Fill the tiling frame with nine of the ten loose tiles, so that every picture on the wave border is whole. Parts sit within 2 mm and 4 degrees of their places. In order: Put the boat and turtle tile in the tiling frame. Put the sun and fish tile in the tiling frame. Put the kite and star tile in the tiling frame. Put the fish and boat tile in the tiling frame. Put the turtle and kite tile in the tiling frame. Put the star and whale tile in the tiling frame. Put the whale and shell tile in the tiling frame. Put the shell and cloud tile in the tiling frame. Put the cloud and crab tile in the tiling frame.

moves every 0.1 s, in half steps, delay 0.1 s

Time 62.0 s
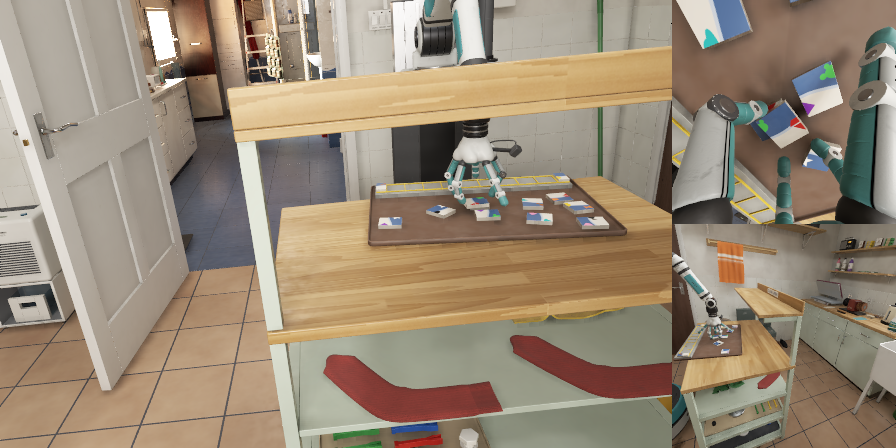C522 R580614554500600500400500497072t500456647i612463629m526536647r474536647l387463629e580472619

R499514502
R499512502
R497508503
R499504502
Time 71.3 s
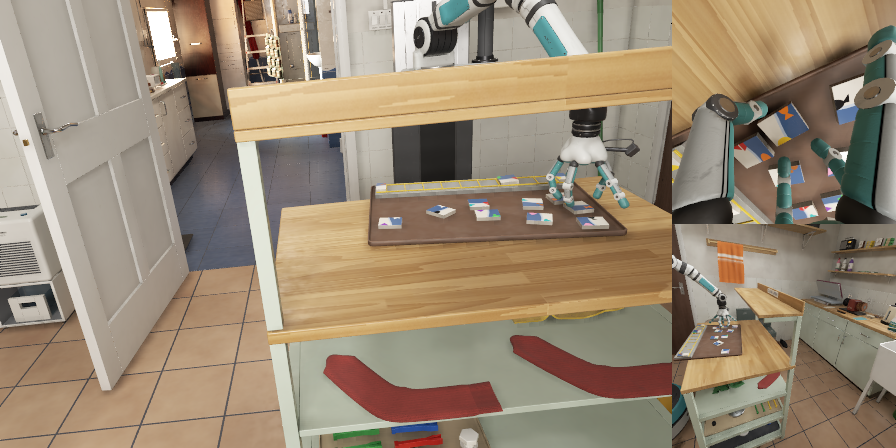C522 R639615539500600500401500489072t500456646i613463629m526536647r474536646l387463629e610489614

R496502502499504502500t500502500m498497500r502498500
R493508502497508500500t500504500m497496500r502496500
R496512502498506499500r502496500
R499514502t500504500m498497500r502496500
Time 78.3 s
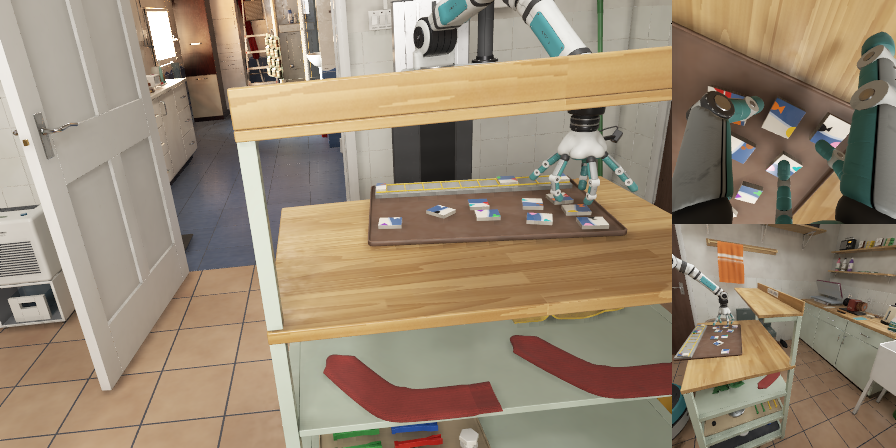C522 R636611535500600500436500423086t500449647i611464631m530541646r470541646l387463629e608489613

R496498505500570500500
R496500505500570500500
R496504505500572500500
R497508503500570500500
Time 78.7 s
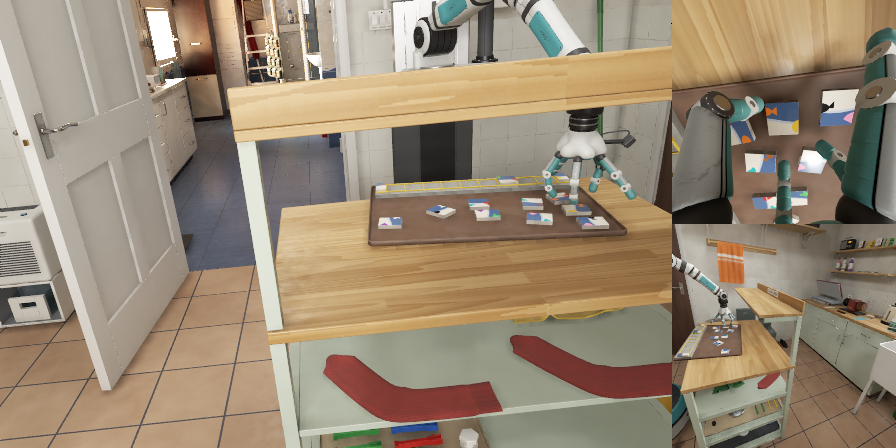C522 R635611535500600500406500467086t500449647i612464629m530541646r470541646l387463629e608488613

R497512503500560500500
R497514503500550500500
R497512503500536500500
R497508503500520500500
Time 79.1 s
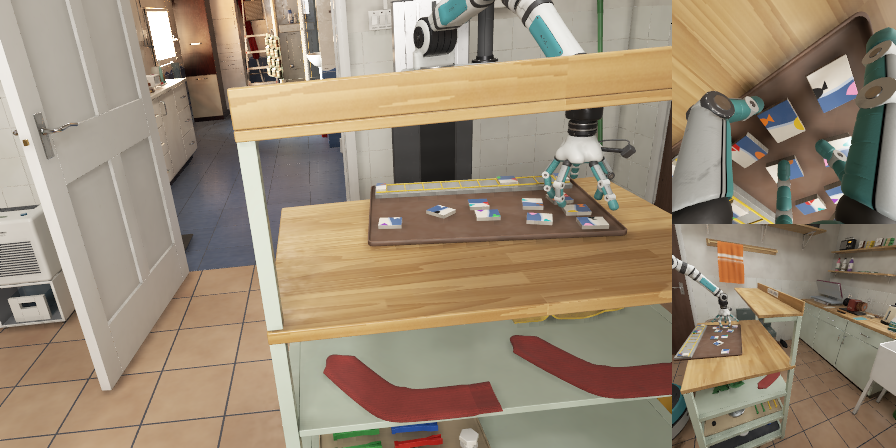C522 R635614535500600500401500511086t500449647i612464629m530541646r470541646l387463629e608490612

R499502502500508500500
hold
R499498502
hold
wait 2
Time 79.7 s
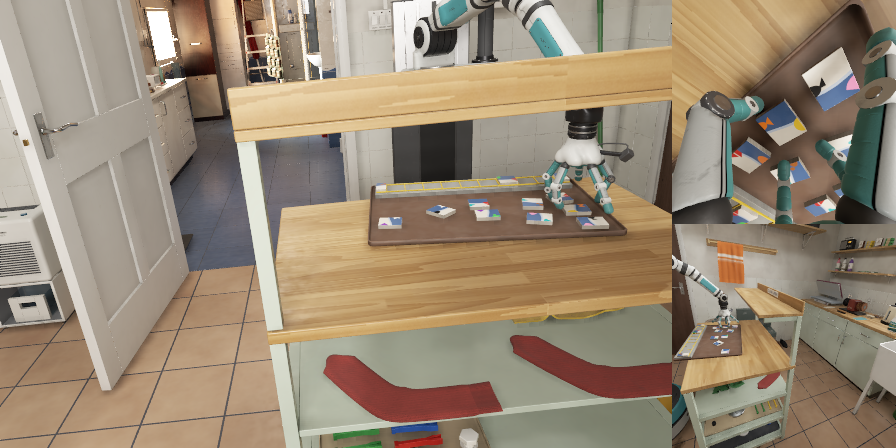C522 R635615535500600500401500515086t500449647i612464629m530541646r470541646l387463629e608491612

R497506503500502500500t500503500m498497500r502497500
R499516504500504500500t500507500m496495500r504495500
R499522504t500510500m494492500r506492500
R499518502t500511500m493491500r507491500
R499512502t500503499m498498499r502498499
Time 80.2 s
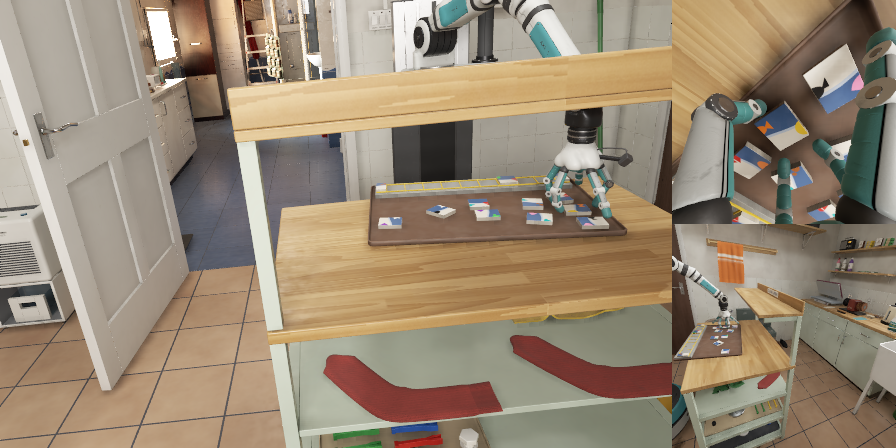C522 R635618535500600500401500517074t500456647i612464629m526536646r473537647l387463629e608493612

R499506502t500511496i497501503m494492497r506492497l502501502
Rt500520492i494502505m490485494r510485494l505501504
Rt500525490i494502505m487481492r514481492l507502506
R497498503i494502505r512482492l506502505
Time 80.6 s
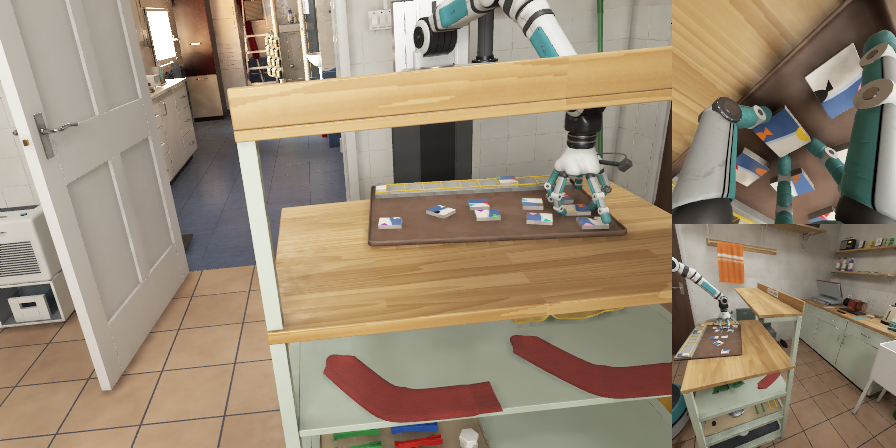C522 R635621535500600500401500517058t500464645i610465632m521531645r478531645l390464631e609494611

Ri494502505r510483493l506502505
Rt500521491i494502504m490484494r509484494l506502505
Ri494502504m491485494r508485494l506502504
Rt500520492i493502504m492485494
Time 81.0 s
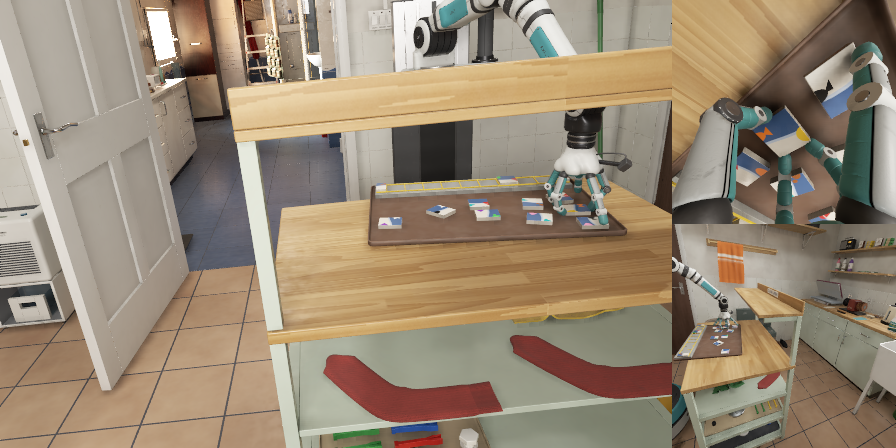C522 R635621535500600500401500517057t500464645i602467638m520530645r479530645l398467638e609494611

Rt500519493r508486495
Rt500518493i493502504m493486495r507486495l504501503
R499498502500500500500l505502503
Rt500518493i507498495l495499496
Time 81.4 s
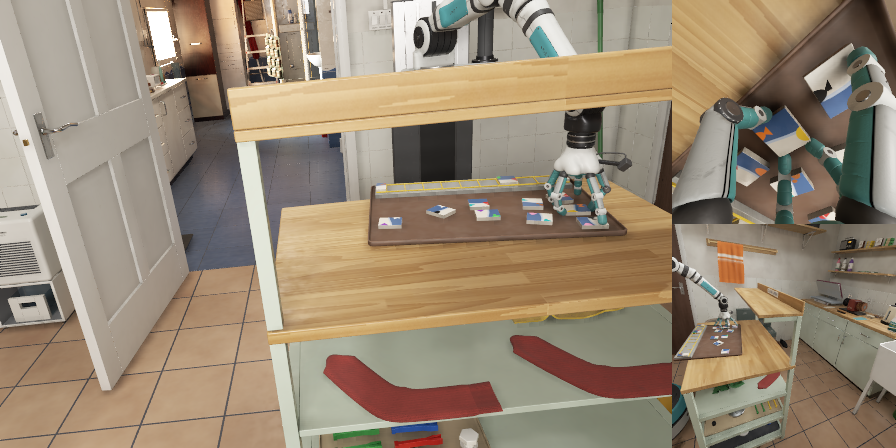C522 R635621535500600500401500517057t500464646i600468639m520530645r479530645l402468641e609494611

Ri512496491r507487495l495498496
Ri512496490l494498495
Ri510497491l493498494
Ri503499497l493498494
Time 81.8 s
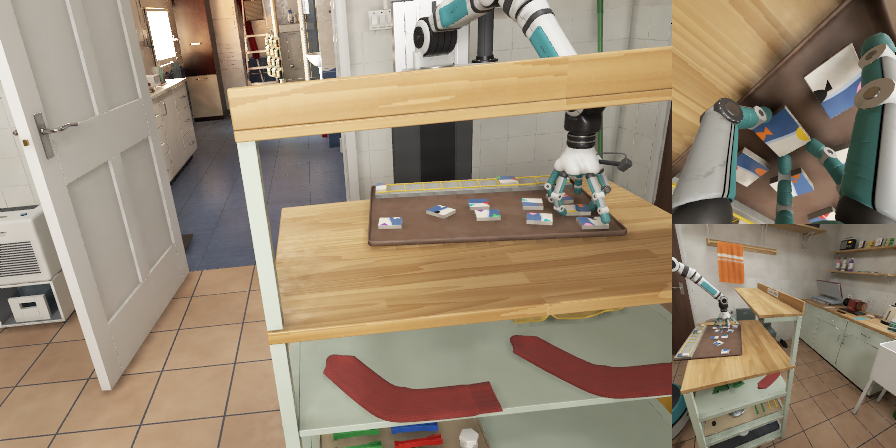C522 R635621535500600500401500517057t500464646i612464630m521530646r479530645l398467637e609494611

Rl491497492
Ri498501502
hold
R499498504
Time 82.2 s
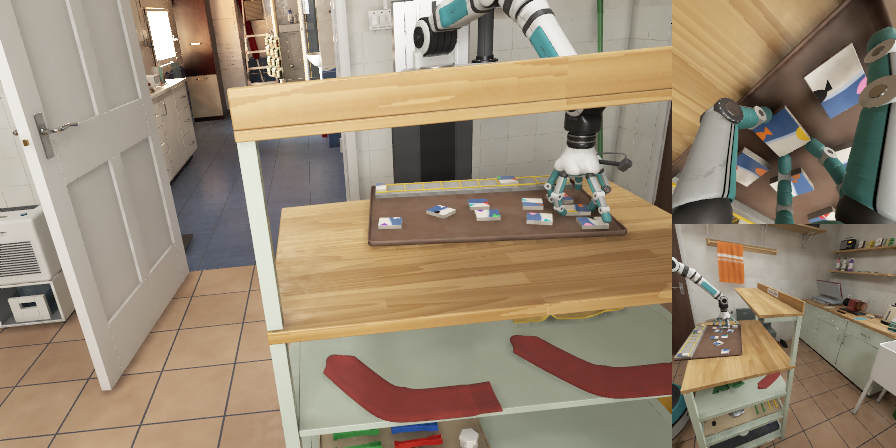C522 R635621535500600500401500517057t500464646i612464629m521530646r479530645l390464630e609494611

hold
hold
hold
R499492502
R497486503
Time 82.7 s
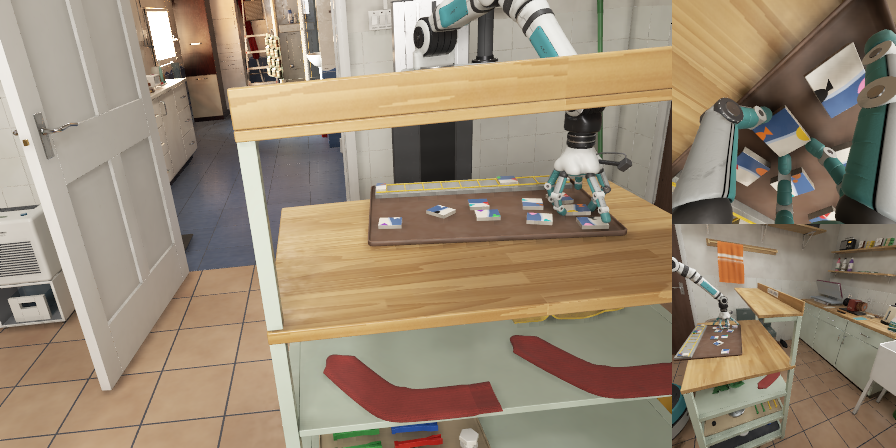C522 R635621536500600500401500517057t500464646i611464630m521530646r479530645l390464630e609494611

R498474509500494500500
R500466518500484500500
R501462535500468500500
R501464551500454500500
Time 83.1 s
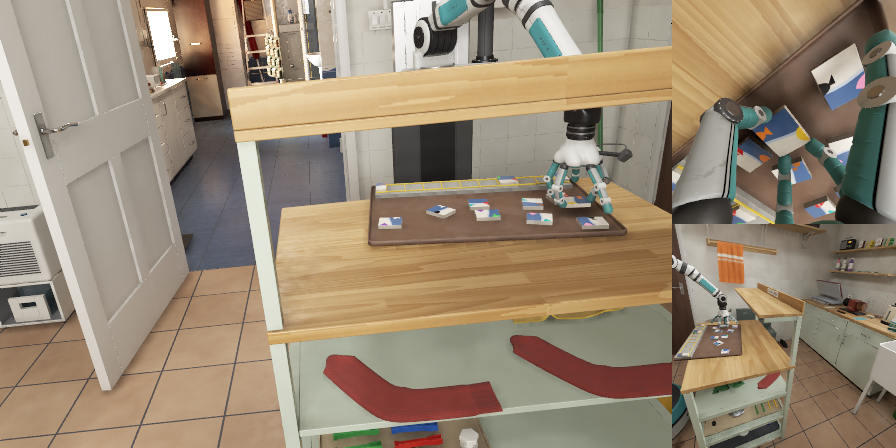C522 R635615538500600500400500508057t500464646i611464630m521530646r479530645l390464630e608490613

R500474568500440500500
R500486579500432500500
R501492582500428500500
R502496581500426500500
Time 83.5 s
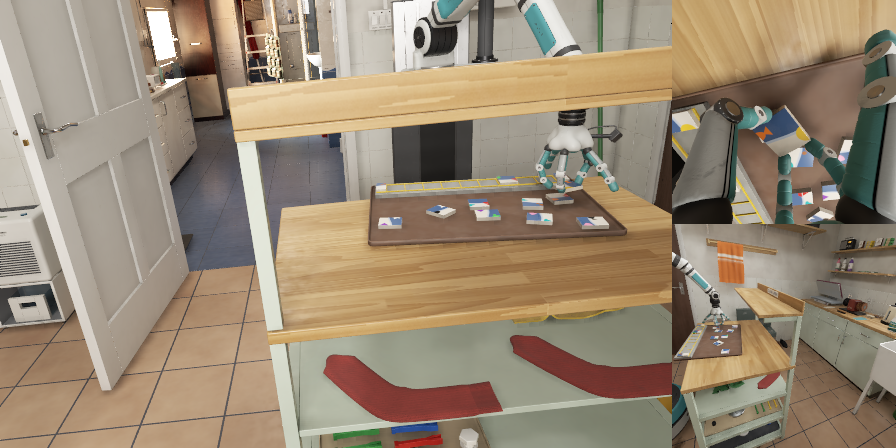C522 R636611555500600499410500456057t500464646i611464630m521530646r479530645l390464630e609475622

R502498581501426498500
R502498584503426500500
R502498584502426501500
R500500579500428500500
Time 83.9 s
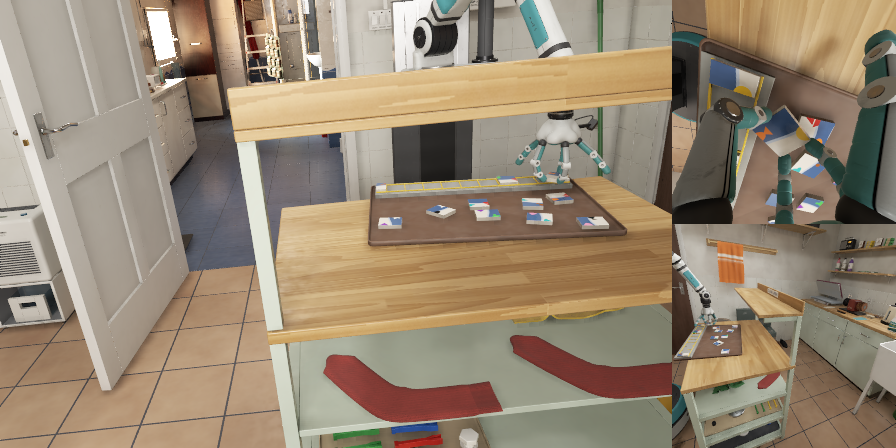C522 R637611571500600500442500418057t500464646i611464630m521530646r479530645l390464630e610469627

R501506569500436500500
R500512558500446500500
R500512543503462500500
R499508526503478500500
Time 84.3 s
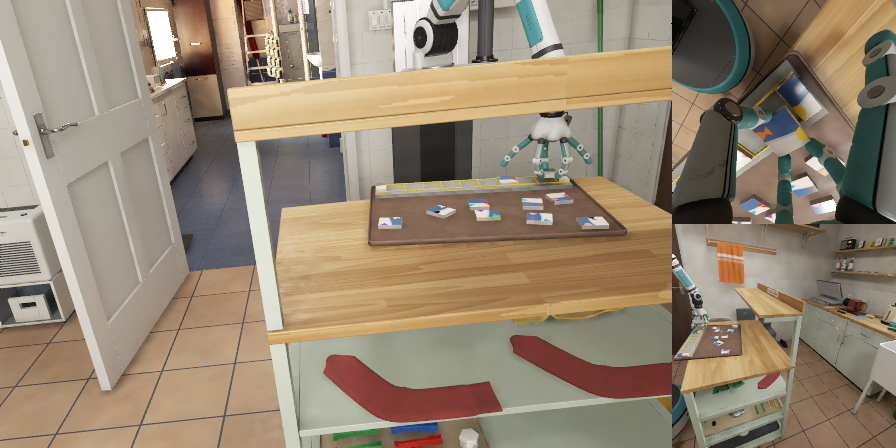C522 R637613585500600500484500401057t500464646i611464630m521530645r479530645l390464630e611464633

R498504511
R499500504
hold
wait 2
R499504502
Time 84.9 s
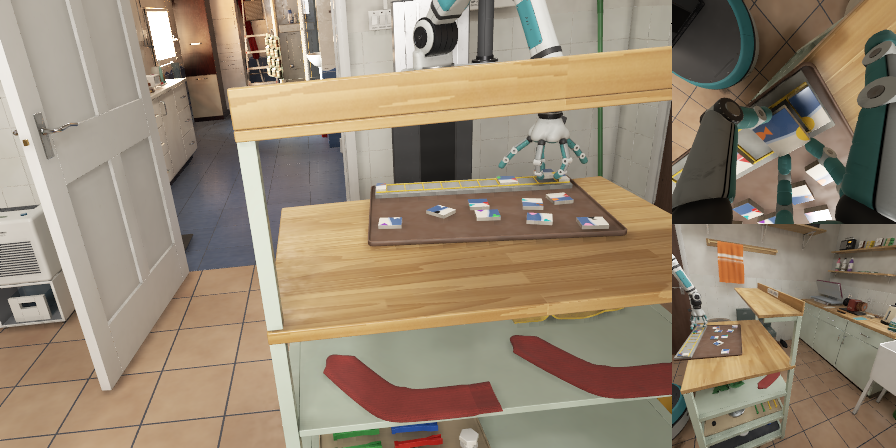C522 R638614587500600501490501400057t500464646i611464630m521530645r479530645l390464630e612464633

R499512502498498499500
R499512502
R499506502500500500500
R499502502
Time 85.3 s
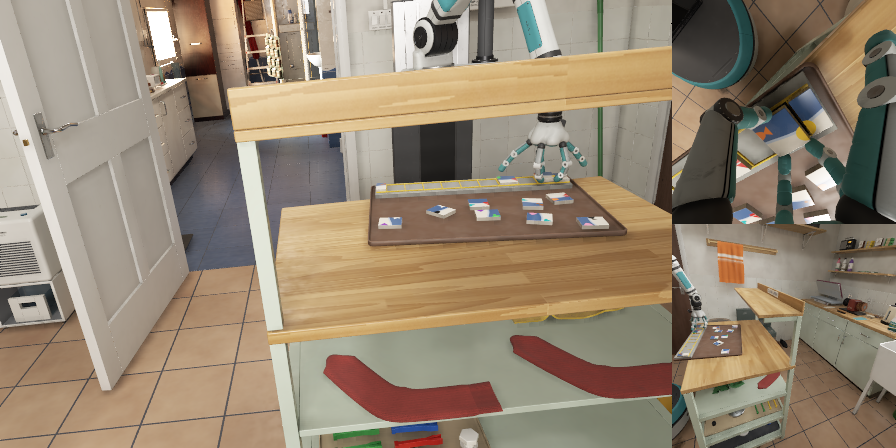C522 R638616587501600500491500400057t500464646i611464630m521530645r479530645l390464630e613465632

R499502502
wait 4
R497500503
hold
hold
Rt500509497m496493498r504493498
R499502502t500501500m500500501r500499500l500501500
Rt500499500m500501500r500501500l500501500
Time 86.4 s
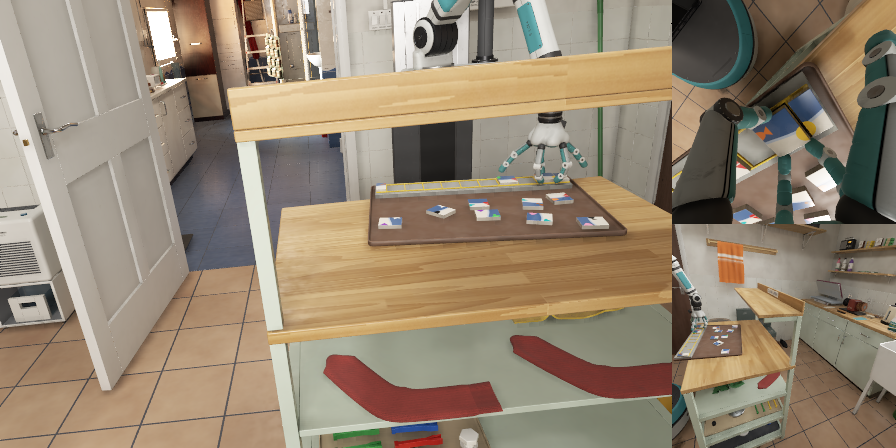C522 R638617587500600500491500400057t500463646i611464630m521530646r479530645l390464630e613466632

R497500503m501501500r499501500l500499500
R497492503t500500499r499501500l499499500
R499484502m501501500r499501500
R499474502t500496500m503504500r497504500
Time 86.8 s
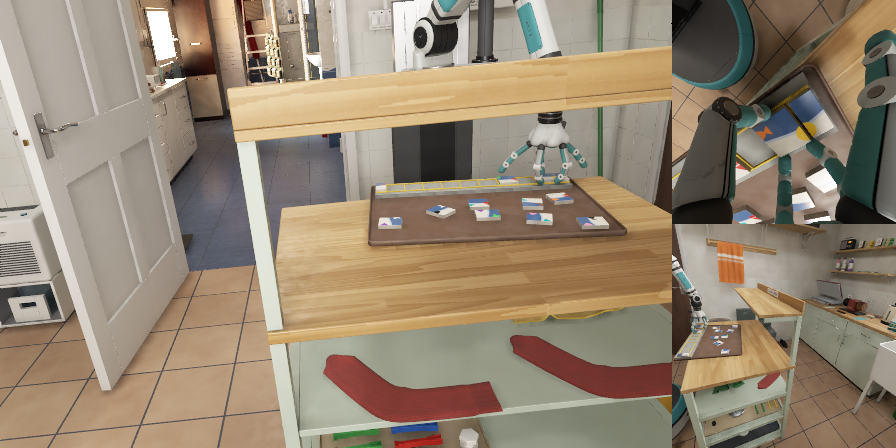C522 R638616587500600500491500400061t500461646i611464630m521532646r478532646l389464630e612465632

R496470502t500492500i501500500m505506500r495506500l499500500
R489476498t500493501i501499499m505505501r495505501l499500499
R477484490
R455492482t500498501l500500499
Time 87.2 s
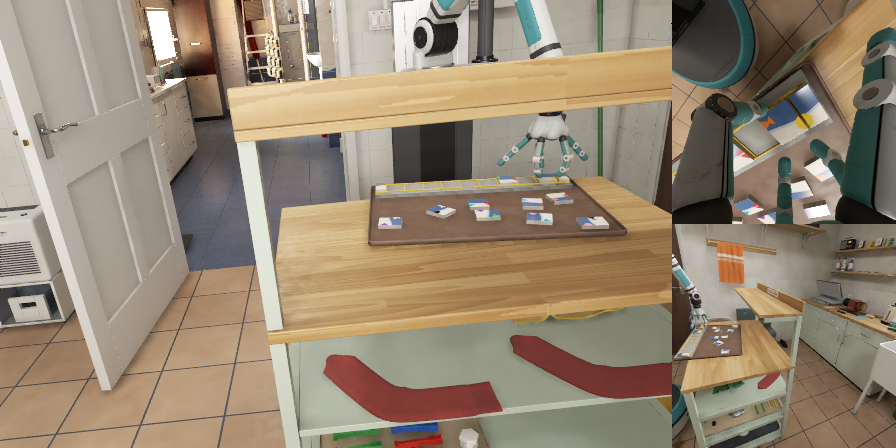C522 R637612587500600500491500400074t500455646i613464629m525537646r474537646l387463629e611462634

R433496474500502500500i504499497m501501500r499501500l498499498
R412498464i504499496l498499498
R399498458i503499497
R395498457499502502500l496499496
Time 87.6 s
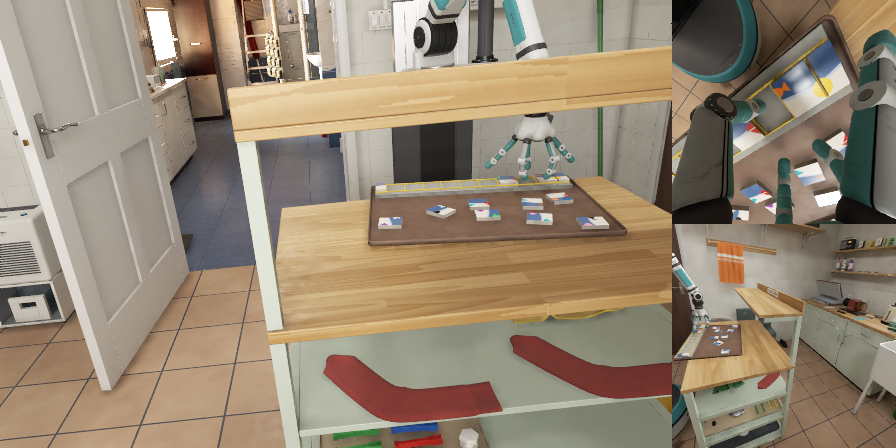C522 R623611581501600500490500401078t500453647i612464630m527538647r473538647l391464632e603462631

R393498456l496499496
R393498456
R395498457500502500500
R396498456
